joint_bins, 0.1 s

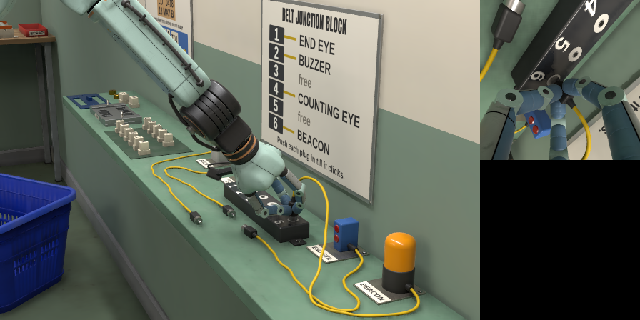R joints 22 40 91 75 20 -95, 650 -193 57, 63 6 -78, 77 10 63, 6, tips 0 -6 143, 13 5 146, -13 4 146. Torso joints 266. Base. Camera 36 -1196 509, 44 85 -30, 89 -46 0

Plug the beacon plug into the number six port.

128 128 128 128 128 128 18 128 126 128 130 129 128 127 129 128 128 128 128 128
